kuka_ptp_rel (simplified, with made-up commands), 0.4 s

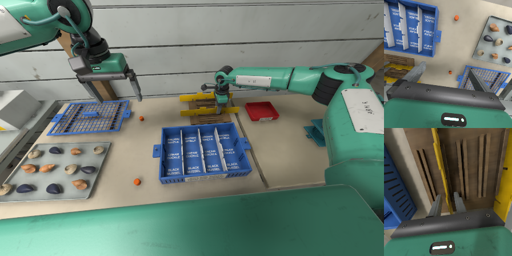R joints 92 34 -107 84 -85 75 -41, 656 -206 47, -3 0 -100, 100 0 -3, 31. L joints 116 47 -92 118 -67 97 -109, 464 189 315, 0 0 -100, 0 100 0, 110. Torso joints 587. Base. Camera 127 -7 572, 61 -6 -79, -9 -100 0

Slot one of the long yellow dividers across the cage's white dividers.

R: GRIP(0.0)
